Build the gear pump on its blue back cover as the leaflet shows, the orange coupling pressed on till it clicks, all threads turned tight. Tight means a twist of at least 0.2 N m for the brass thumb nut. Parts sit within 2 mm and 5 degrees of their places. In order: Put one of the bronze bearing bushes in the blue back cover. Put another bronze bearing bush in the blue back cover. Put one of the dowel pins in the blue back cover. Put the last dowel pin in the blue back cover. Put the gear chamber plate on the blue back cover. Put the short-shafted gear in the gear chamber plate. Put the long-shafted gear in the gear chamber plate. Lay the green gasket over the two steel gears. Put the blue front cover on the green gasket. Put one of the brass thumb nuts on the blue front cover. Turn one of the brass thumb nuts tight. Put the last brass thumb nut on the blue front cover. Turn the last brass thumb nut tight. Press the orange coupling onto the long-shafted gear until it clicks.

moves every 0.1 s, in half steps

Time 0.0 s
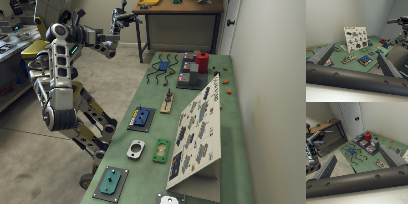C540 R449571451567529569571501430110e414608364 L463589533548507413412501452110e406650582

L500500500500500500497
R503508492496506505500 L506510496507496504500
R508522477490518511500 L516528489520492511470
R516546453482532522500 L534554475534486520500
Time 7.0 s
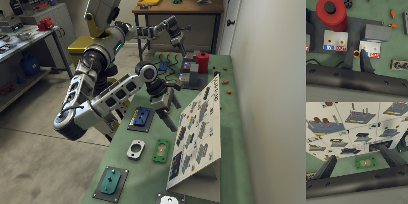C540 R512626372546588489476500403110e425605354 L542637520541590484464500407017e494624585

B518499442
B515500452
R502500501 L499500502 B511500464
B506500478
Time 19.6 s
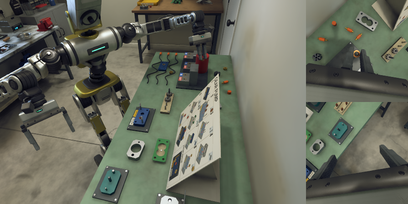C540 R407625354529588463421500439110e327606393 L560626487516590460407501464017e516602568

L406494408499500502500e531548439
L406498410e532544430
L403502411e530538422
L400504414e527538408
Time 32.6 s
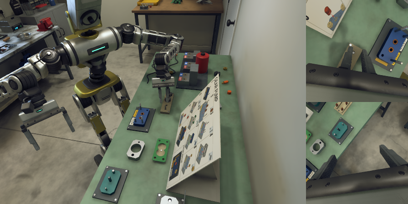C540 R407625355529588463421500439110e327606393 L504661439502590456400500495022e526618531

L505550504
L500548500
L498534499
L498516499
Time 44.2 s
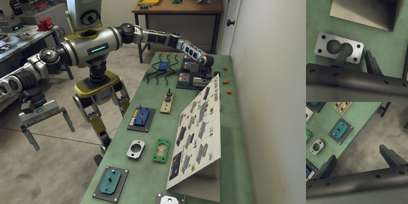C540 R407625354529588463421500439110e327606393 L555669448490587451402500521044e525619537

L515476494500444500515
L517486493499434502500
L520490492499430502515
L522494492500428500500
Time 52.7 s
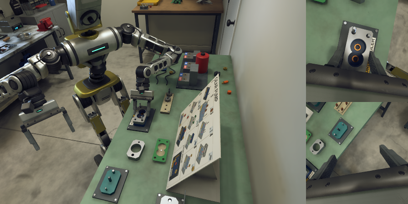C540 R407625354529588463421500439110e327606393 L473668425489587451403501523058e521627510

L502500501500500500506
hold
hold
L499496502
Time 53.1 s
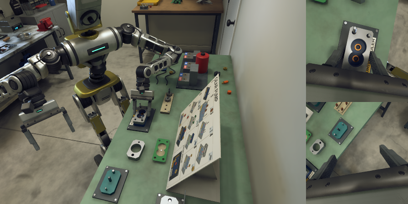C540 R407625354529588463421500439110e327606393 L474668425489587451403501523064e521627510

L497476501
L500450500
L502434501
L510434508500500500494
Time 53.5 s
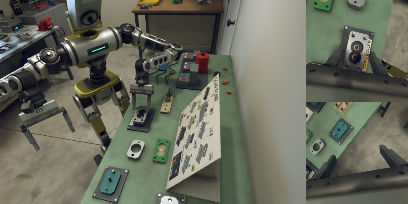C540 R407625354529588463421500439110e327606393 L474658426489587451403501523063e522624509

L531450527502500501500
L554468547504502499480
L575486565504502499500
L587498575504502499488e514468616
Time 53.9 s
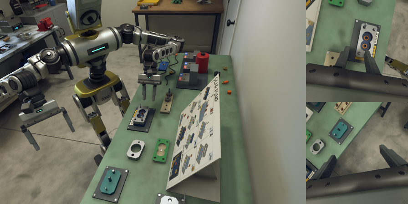C540 R407625354529588463421500439110e327606393 L486652436489588454403500524026e526618521

L593508582504502499500
L591514581504504499500
L583526574504502499500
L568534561504502499500
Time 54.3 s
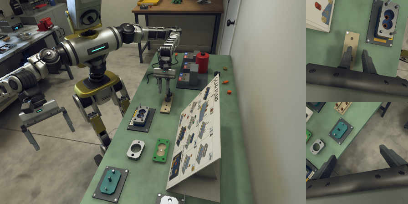C540 R407625355529588463421500439110e327605393 L505656453489589456403500525026e525612545

L544544538
L522548518503500499500
L507546504
L500540500
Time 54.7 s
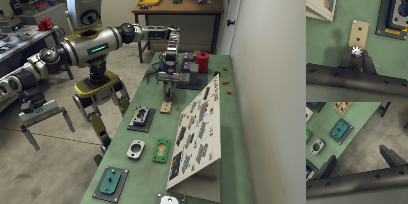C540 R407625354529588463421500439110e327605393 L509664456489590458403500526026e523612551

L498526499
hold
hold
hold
L500498500500500500474
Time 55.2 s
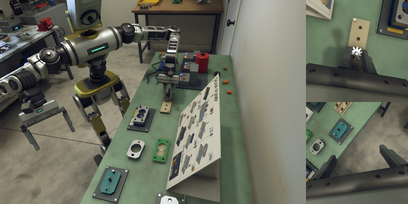C540 R407625354529588463421500439110e327605393 L509667456489590458403500526026e523613551

hold
hold
hold
L500486500
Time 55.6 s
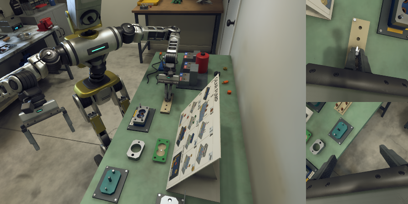C540 R407625354529588463421500439110e327605393 L509667456489590458403500526009e523613551

L500460500
L491442491500498500500
L471438473500494500500
L447444449500488500500
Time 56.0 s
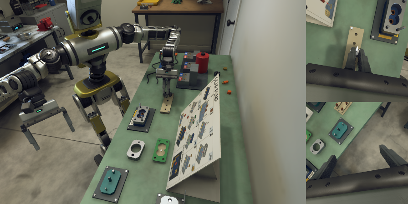C540 R407625355529588463421500439110e327605393 L505655453490590457403500523009e524612548

L427452427500482500500e521510393
L415460415500476500500
L409466413500474500500
L411476413499476502500
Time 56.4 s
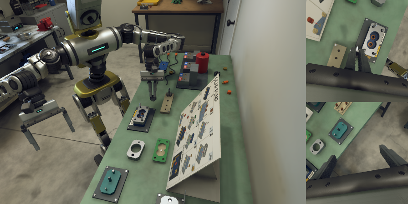C540 R407625354529588463421500439110e327606393 L487647435498590457400500506009e527614522

L412484416499478502500
L427500429500482500500
L447520451498488499500
L471540473
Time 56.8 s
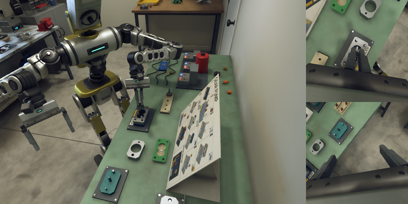C540 R407626354529588463421500439110e327606393 L474648422503590457400501495009e521616497

L489552490499498502500
L498544499
L499522502500500500500
hold
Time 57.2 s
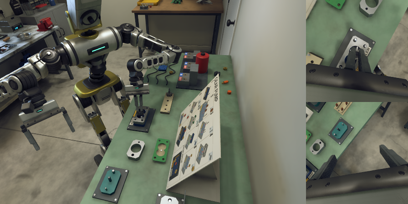C540 R407625354529588463421500439110e327606393 L473657421502590456400500494009e519621497

L500498500
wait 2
L502502501
L503506499
L502510501
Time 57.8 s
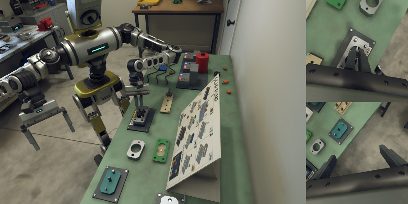C540 R407625354529588463421500439110e327606393 L473657421502590456400500494009e519621497

L500510500
L500510500
L500510500
L500510500
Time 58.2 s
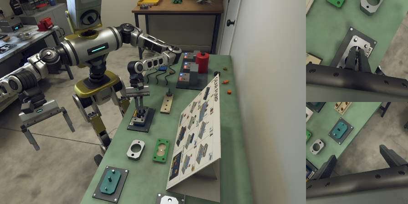C540 R407625354529588463421500439110e327606393 L473659421502590456400500494009e519622498

L500510500
L500510500
L500510500
L500510500
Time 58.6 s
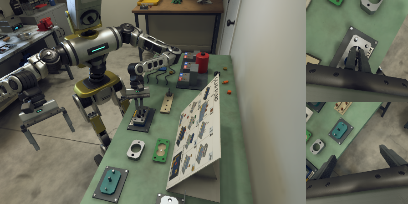C540 R407625354529588463421500439110e327606393 L473662421502590456400500494009e519623498

L500508500
L500508500
L500510500
L500510500
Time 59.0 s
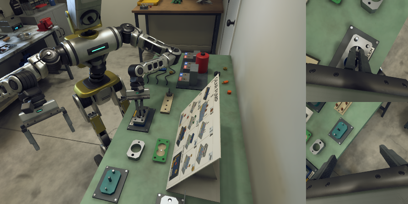C540 R407625354529588463421500439110e327606393 L473664421502590456400500494009e519624499

L499508502
hold
hold
L500502500500502500510
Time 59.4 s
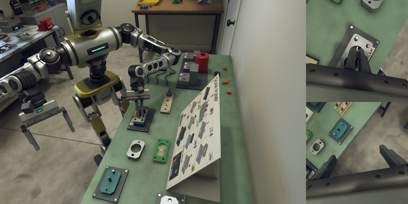C540 R407625354529588463421500439110e327606393 L473664421502590456400500495009e519625499

L500502500500502500507
hold
hold
L500484500e504486495
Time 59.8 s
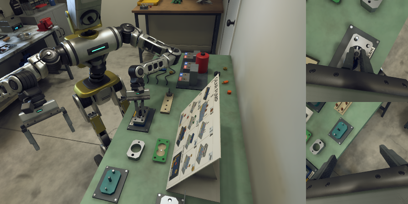C540 R407625354529588463421500439110e327606393 L473665421502590456400500495016e519625499

L500458500
L506442506
L516442520500502500500
L536454544500508500503
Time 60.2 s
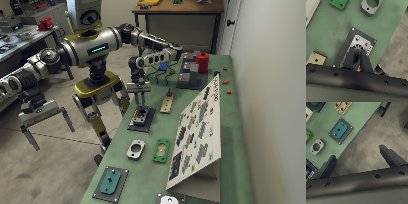C540 R407625354529588463421500439110e327606393 L474655423502590456400500496016e521619500

L559466570500512500500
L575478590500516500505
L580488601500520500500
L582494601502522501500
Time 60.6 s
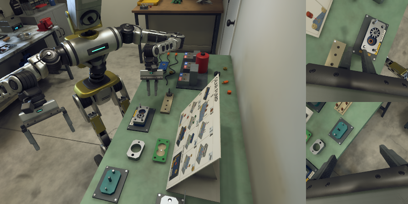C540 R407625354529588463421500439110e327606393 L491649443496590456400500509024e527614525

L582498601502522501500
L581504599500520500500
L579512598500518500500
L566524581501514498503
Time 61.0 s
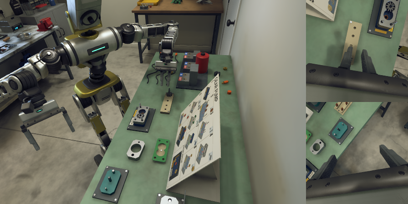C540 R407625355529588463421500439110e327606393 L508650464490590457403500523024e522607556

L544536552501508498500
L521546526
L509550509500502500500
L504550501
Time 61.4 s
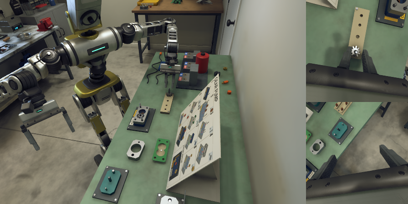C540 R407625354529588463421500439110e327606393 L512660469489590457403500526027e518604565

L500546500
L498534499
L500516500
hold
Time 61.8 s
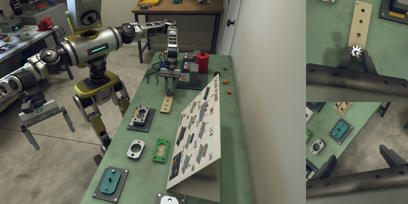C540 R407625354529588463421500439110e327606393 L512666469489590457403500526027e518606564

hold
L500500500502500501473
hold
L500500500500500500500
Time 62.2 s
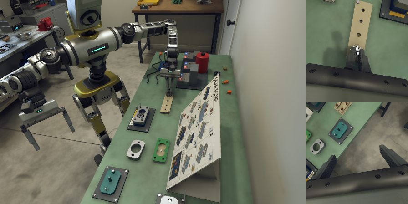C540 R407625354529588463421500439110e327606393 L512666469488590458403500526009e518606564

hold
L500496500
L500476500
L499454497
L487444487
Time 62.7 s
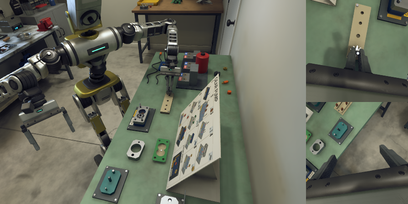C540 R407625354529588463421500439110e327606393 L512661469489590458403500526009e518605564

L472444472
L450450448e528512440
L434456427e538518411
L424464418
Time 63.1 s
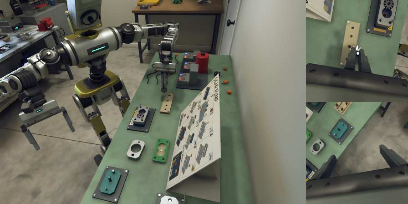C540 R407625355529588463421500439110e327606393 L502650459489590458403500526009e523607552

L420470417
L419476414
L419480414
L423488420
